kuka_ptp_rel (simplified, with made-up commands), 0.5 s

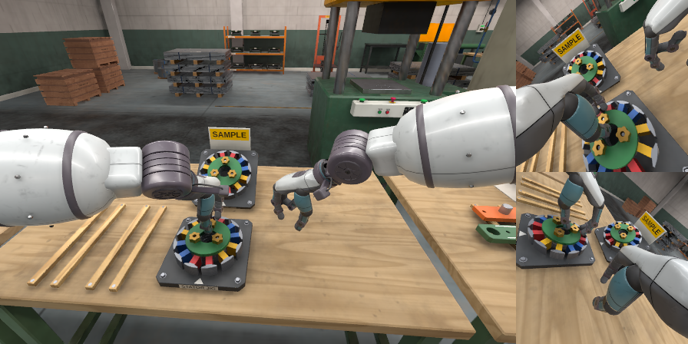R joints 143 39 -125 110 85 -30 24, 719 -46 75, 0 0 -100, 64 76 0, 22, tips 22 29 153, 22 87 155, 9 55 93. L joints 124 55 -100 123 51 -70 76, 695 163 80, 1 0 -100, -100 3 -1, 33, tips 22 -31 153, 34 -84 155, 9 -84 155. Torso joints 396. Base. Head 4 32. Camera 239 6 518, 85 6 -53, 7 -100 0

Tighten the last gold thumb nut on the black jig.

R: PTP_REL {A1 0.03, A2 -0.02, A3 0.00, A4 -0.03, A5 0.06, A6 -0.01, A7 -0.04}
L: PTP_REL {A1 0.41, A2 -7.34, A3 1.52, A4 2.77, A5 1.41, A6 -23.03, A7 29.20}
L: GRIP(32.1)
